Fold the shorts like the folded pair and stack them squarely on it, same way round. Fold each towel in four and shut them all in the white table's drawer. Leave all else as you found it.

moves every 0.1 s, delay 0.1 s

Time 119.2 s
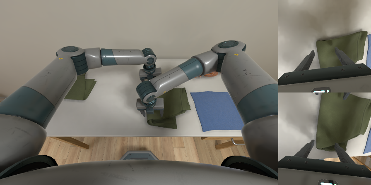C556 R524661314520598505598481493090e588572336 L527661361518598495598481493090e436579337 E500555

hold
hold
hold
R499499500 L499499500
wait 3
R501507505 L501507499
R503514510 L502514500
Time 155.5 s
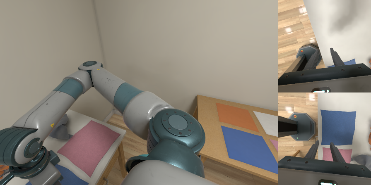C534 R425633269491600496408493538050e434562356 L394633159495600506408493537050e432563077 E425533

E444484
hold
hold
hold
hold
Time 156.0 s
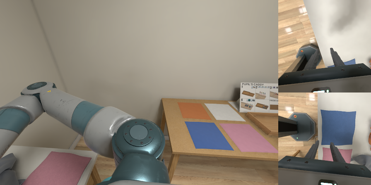C531 R418634253492600494402493519050e411563340 L410634139494600505402493519050e463565066 E414530

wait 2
E501500
E513504
E536511
E568522
E601532
E630542
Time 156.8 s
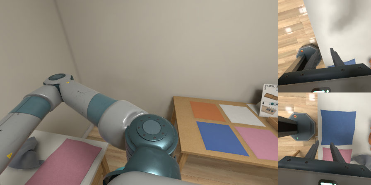C535 R426632271491600496408493540050e437562358 L393632161495600506408493539050e429563079 E427534

E650548
E660551
E659551
E648547
E627541
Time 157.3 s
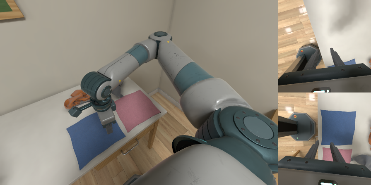C550 R480627315491600504464493593050e550556368 L379627261501600508463493593050e346557177 E472549

E597531
E561520
hold
hold
hold
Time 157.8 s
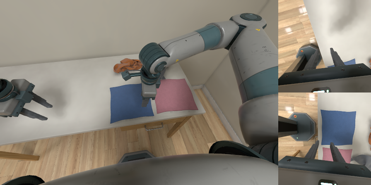C556 R510624319493600506497493600050e594554345 L397624302503600507497493600050e338555234 E492555

hold
hold
hold
R503501513500499500490 L514499513500499500490
R504504528499498499500 L528500527499498500500
R505507541499498499500 L539502540499498501500
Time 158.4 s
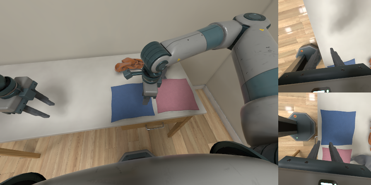C556 R511625322493600506497493600040e597554345 L401624306504600507496493600040e339555242 E492555

R505509545499497499500 L543504544498497501500
R505511544499497499500 L542507544
R504512542499497499500 L541508542499497501500
R504514540499497498500e502505499 L541510541499497501500e528503565
R504516540 L541512541e533504563
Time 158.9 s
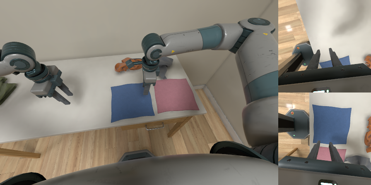C556 R512629340495600503492496600040e600557342 L417627323502600504493496600040e348556270 E492555

R504518541500497499500 L541515542499497500500e534506558
R504520540500497499500 L540517542500497500500e536509554
R503522539500497499500 L539520541500497500500
R503524537500497498500 L538522540500497500500
R502526536500497498500 L537524539499497500500
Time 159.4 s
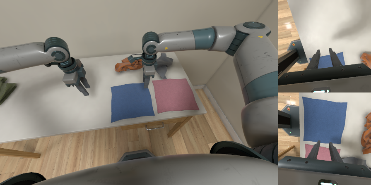C556 R513638356497600502488498599040e599560343 L433635341501600502488498599040e361560292 E492555

R502527535499497499500 L536526539499497501500
R502529534499497499500 L535529539499497501500
R502530533 L534530538
R501531532500498499500 L534532537500498500500
R501532530500498499500 L532533536500498500500
